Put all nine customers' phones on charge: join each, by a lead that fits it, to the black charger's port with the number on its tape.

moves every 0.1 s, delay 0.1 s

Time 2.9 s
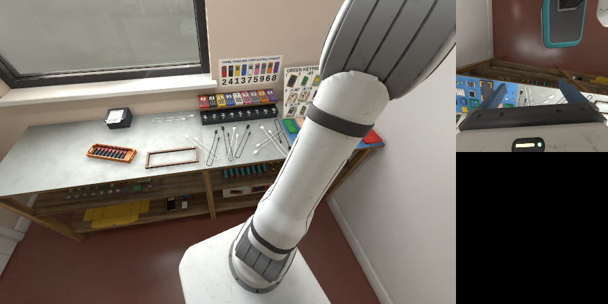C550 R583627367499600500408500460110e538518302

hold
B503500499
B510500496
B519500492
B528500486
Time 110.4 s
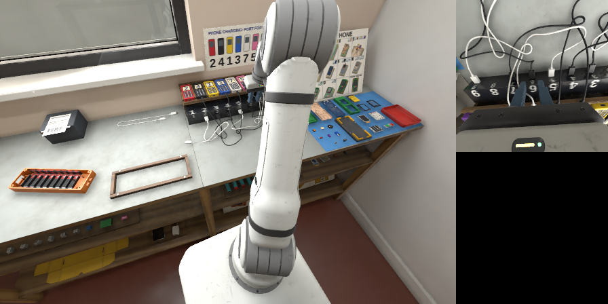C550 R526621425492596525405500470025e524526326

R504470482499488500500
R507480470500478500500
R510490460500470500500
R510499454500466500500
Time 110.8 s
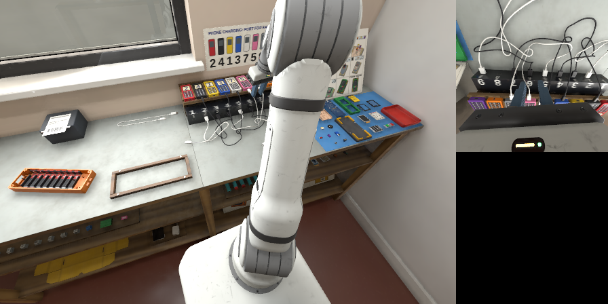C550 R528610417487597523413500450025e524522318

R511502452500465500500
R511502452500465499500
R511502455499466499500
R509501461499470500500
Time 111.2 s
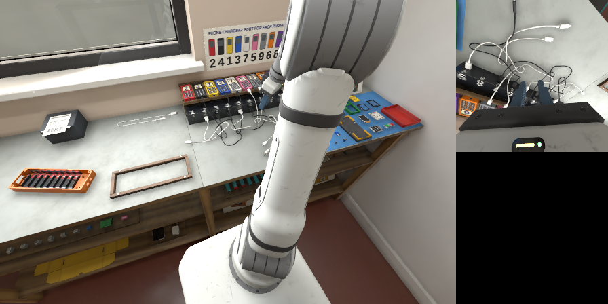C550 R532610398478596515447501415025e526518306

R507501470499478500500
R505501480499486500500
R502501491499493500500
R501500498
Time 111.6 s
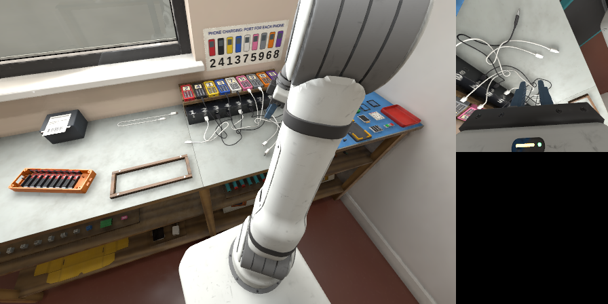C550 R535611387475596507473500404025e527516300

R500500500
hold
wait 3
R500504496500492499500
R500510492500483499500
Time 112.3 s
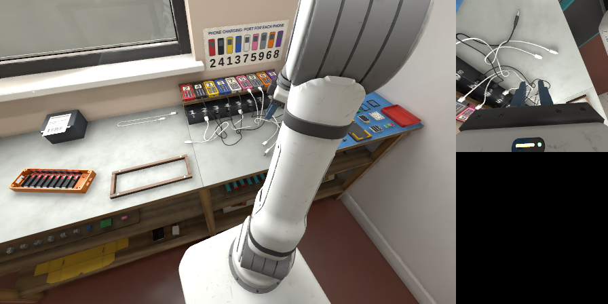C550 R535611386475596506474500403025e527516300

R500515487500473500500
R500518484500467500500
R501520481500464500500
R501521481500463500500
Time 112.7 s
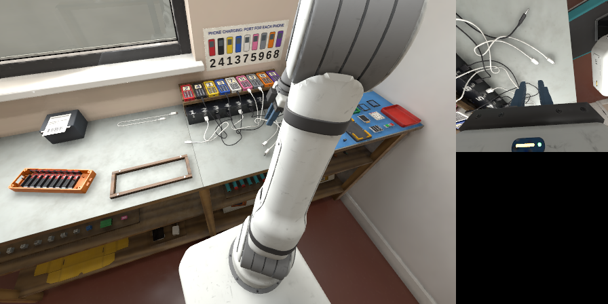C550 R535616382474597498508500400025e527517302

R501521482500463500500
R501522482499463500500
R502523483499464500500
R502524484500468500500
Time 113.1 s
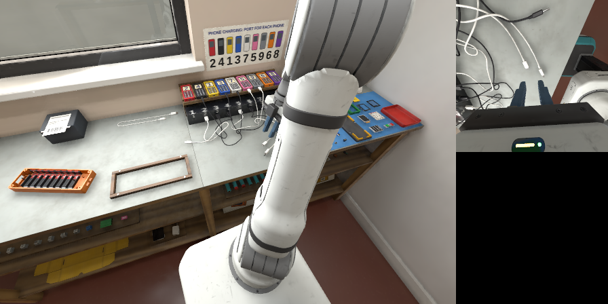C550 R536625374479597485557500418025e528518306

R501525490500479500500
R500525495500490500500
R500523500500497500500
R499517500
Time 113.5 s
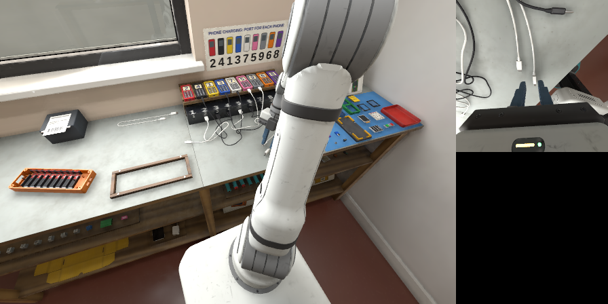C550 R536635369484596479580500440025e528519311

R497510502
R495505504
R493501506
R492499506
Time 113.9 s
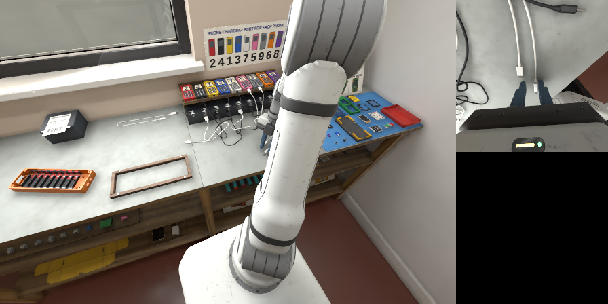C550 R535640370485597479581500441025e529521315

R494495504
R498491501
R503486498
R506484496
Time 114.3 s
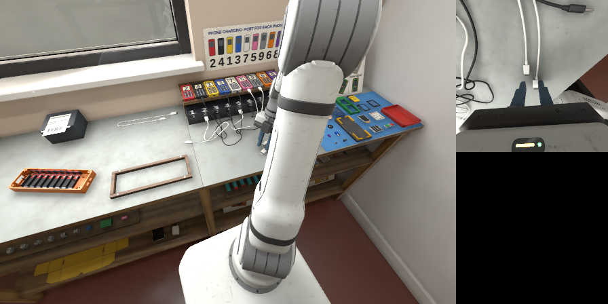C550 R533639372485597479580500441025e528521314

R505488497
R502495498
hold
hold
